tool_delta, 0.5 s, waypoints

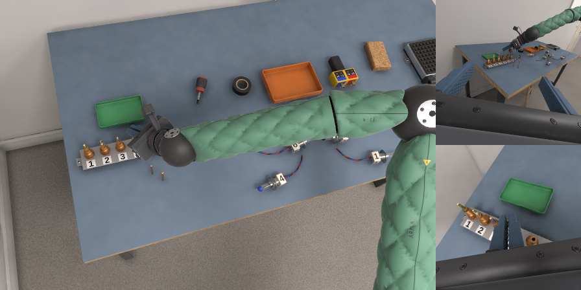R -120 887 408, -59 65 47, 62 -1 78, 4. L -355 753 -84, 45 7 89, 89 6 -45, 110. Camera 998, 11 91 39, 99 -12 0

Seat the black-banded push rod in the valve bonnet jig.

R475500520500500500496 L500500501
